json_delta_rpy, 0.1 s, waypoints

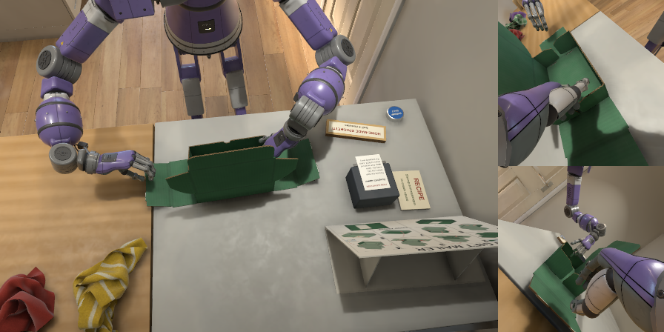R 449 -264 78, 29 51 -81, -7 86 51, 28, tips 15 26 124, 21 68 126, 4 68 125, -13 69 121. L 462 158 68, 0 30 -95, -5 95 30, 0, tips 64 -96 80, 23 -81 105, 5 -84 111, -13 -78 106. Base. Camera 963 -50 1030, -45 9 -89, 21 98 -1

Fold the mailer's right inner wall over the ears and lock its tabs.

{"right": {"position": {"x": -0.5, "y": -14.9, "z": -13.5}, "rotation": {"roll": 2.8, "pitch": 1.3, "yaw": 1.5}, "thumb": {"thumb_x": 0.1, "thumb_y": -0.2, "thumb_z": 0.0}, "index": {"index_x": 0.0, "index_y": -0.9, "index_z": 0.0}, "middle": {"middle_x": 0.0, "middle_y": -0.9, "middle_z": -0.1}, "ring": {"ring_x": 0.0, "ring_y": -1.1, "ring_z": -0.1}}, "left": {"position": {"x": -2.3, "y": 3.0, "z": -11.2}, "rotation": {"roll": 1.8, "pitch": 1.3, "yaw": 0.7}, "thumb": {"thumb_x": -0.8, "thumb_y": -0.8, "thumb_z": 0.1}, "index": {"index_x": 2.3, "index_y": -3.4, "index_z": 2.7}, "middle": {"middle_x": 0.0, "middle_y": 0.2, "middle_z": 0.0}, "ring": {"ring_x": -3.2, "ring_y": -4.7, "ring_z": 2.2}}, "base": {"forward": 0.0, "left": -0.2, "turn_left": 0.0}}
